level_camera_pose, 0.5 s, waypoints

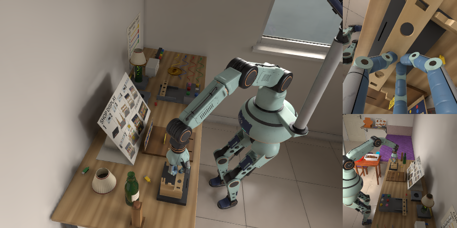R 101 868 608, 7 100 -1, -98 8 17, 3, tips 0 -12 147, 6 6 144, -5 6 145. Base. Camera 971, 6 66 75, 100 -9 0
R525717402507600499402508517003t500500500i500500500m500500500 B500500500

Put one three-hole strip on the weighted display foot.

R526719402512599498402513517000t500516491i487491491m514489489
